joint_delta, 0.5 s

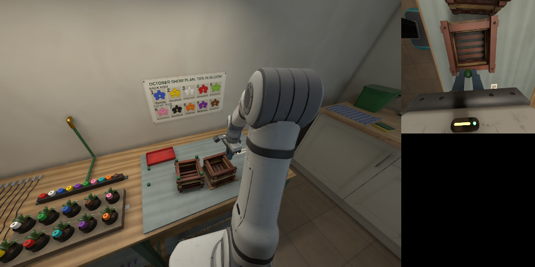R joints 18 14 121 1 45 -117, 465 -132 172, 1 1 -100, 99 14 1, 17. Torso joints 502. Camera 8 131 726, 77 -17 -62, -22 -98 0

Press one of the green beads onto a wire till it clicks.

R545462557497484457483
